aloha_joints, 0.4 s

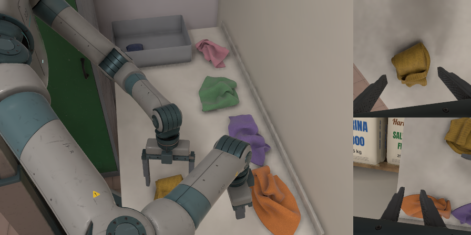R joints 59 70 -80 107 66 -68 48, 545 -466 172, 17 -2 -99, 14 99 0, 38. L joints 38 -14 -74 77 39 -90 146, 402 -273 74, -7 -20 -98, 93 -38 1, 127. Torso joints 937. Base. Camera 257 -855 1029, 20 65 -73, 95 -30 -1
[0.663, -0.245, -1.288, 1.351, 0.682, -1.569, 2.552, 0.99, 1.025, 1.223, -1.389, 1.866, 1.159, -1.188, 0.841, 0.30, 0.937, 0.000, 0.000, 0.000]

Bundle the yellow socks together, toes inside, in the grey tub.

[0.653, -0.243, -1.278, 1.351, 0.672, -1.567, 2.580, 0.99, 1.025, 1.223, -1.389, 1.866, 1.160, -1.187, 0.841, 0.30, 0.937, 0.000, 0.000, 0.000]
